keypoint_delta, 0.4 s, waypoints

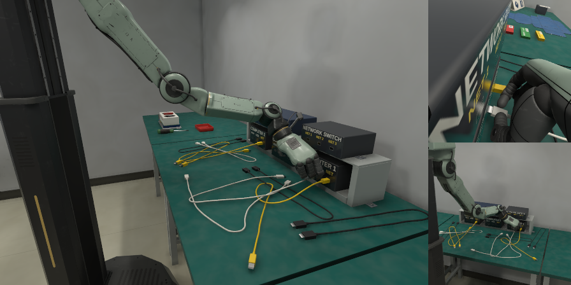R 332 366 755, 42 91 7, 19 -1 -98, 2, tips 19 41 129, 24 70 132, 8 54 76, -14 51 67. Base. Camera 1211, -1 30 95, 100 2 0

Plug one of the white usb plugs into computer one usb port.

R506499502503499496501499505t507527484i505474481m500500500r500500500 B500500500
